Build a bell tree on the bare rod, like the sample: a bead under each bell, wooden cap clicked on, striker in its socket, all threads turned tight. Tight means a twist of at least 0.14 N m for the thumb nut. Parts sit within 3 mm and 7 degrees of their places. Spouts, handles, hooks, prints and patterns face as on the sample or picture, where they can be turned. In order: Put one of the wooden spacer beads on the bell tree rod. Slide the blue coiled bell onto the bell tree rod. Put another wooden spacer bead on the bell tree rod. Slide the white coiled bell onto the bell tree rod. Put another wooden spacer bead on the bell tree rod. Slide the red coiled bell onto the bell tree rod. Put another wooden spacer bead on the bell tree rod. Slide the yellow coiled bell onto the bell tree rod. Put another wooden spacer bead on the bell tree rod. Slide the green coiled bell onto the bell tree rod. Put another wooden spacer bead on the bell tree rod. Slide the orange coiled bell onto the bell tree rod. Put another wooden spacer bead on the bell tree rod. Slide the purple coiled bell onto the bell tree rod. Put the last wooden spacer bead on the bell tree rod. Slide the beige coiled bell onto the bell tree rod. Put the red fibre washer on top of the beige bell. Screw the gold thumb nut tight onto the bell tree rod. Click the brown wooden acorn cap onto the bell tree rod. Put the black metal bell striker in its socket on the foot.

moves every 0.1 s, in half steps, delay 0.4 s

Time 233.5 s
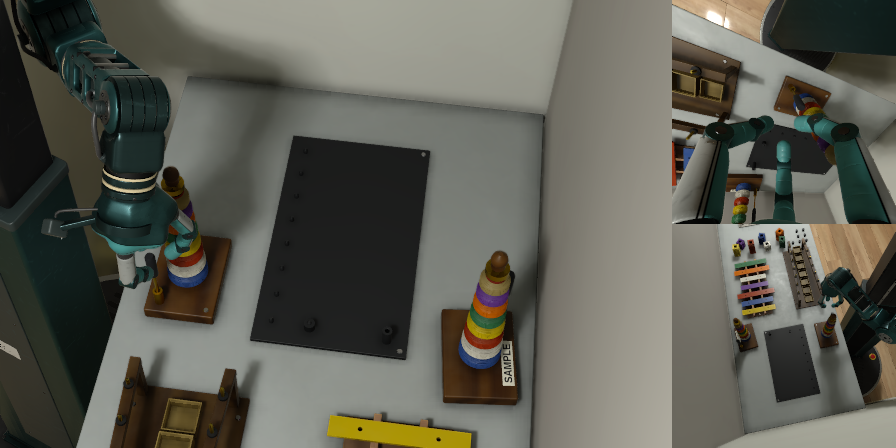C554 R446783445505598517528483594029t500477652i520511652m480511652e416746507

R500500503
hold
hold
hold
hold
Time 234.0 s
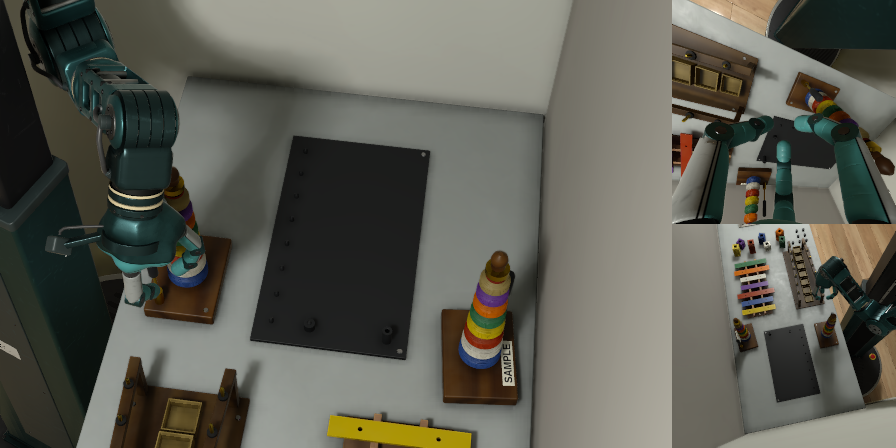C554 R449779438505598517528482594029t500477652i520511652m480511652e421744498

hold
hold
hold
hold
hold
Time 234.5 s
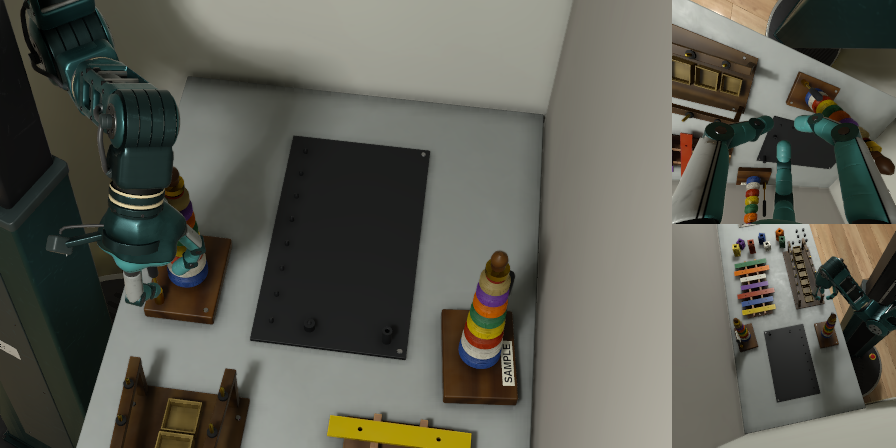C554 R449779438505598517528482594029t500477652i520511652m480511652e421744498

hold
hold
hold
hold
hold
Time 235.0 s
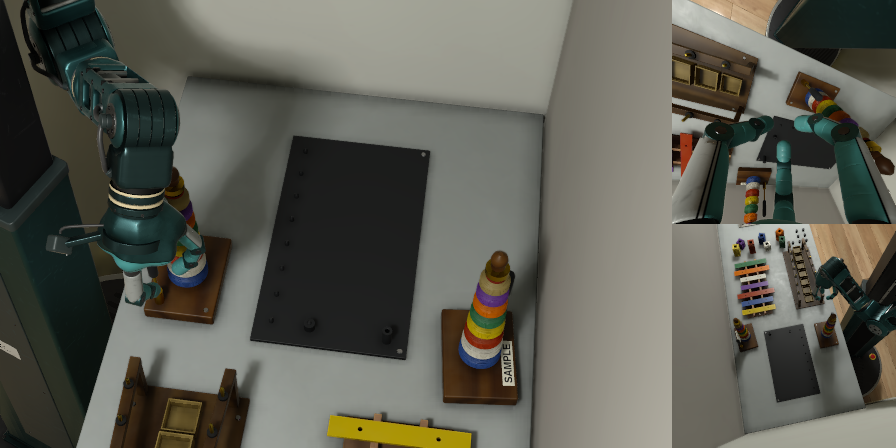C554 R449779438505598517528482594029t500477652i520511652m480511652e421744498

done
